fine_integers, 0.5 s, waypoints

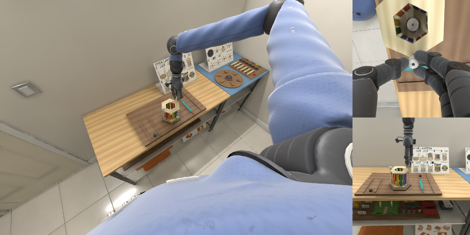R 730 -257 220, -6 -1 -100, 99 10 -6, 7, tips 0 -15 176, 15 14 178, -15 14 178. Base. Head -20 55. Camera 126 -31 889, 53 -19 -82, -34 -94 0
72959,-25712,21971,-20786,-23035,765,702,0,-1517,17608,1517,1421,17801,-1517,1448,17788,0,0,0,-3464,9622

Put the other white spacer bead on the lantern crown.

72911,-25796,20607,-20686,-22925,854,0,0,-1031,17416,1517,1046,17609,-1517,1073,17672,-3,-1,0,-3438,9615
